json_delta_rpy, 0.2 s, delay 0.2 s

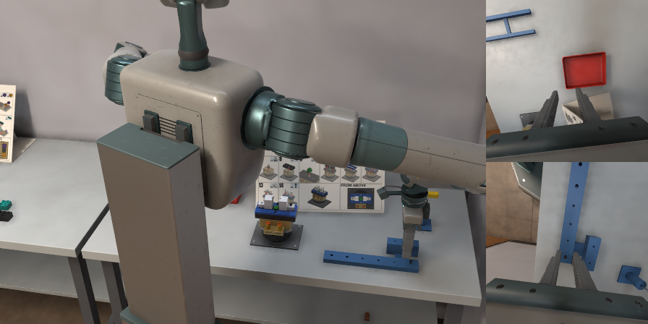R 463 -374 913, 0 0 -100, 92 40 0, 28. L 451 236 978, 0 0 -100, 92 39 0, 42. Base. Camera -837 -801 2019, 68 52 -52, 59 -81 -4

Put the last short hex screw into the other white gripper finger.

{"right": {"position": {"x": 0.4, "y": 0.8, "z": -0.4}}}
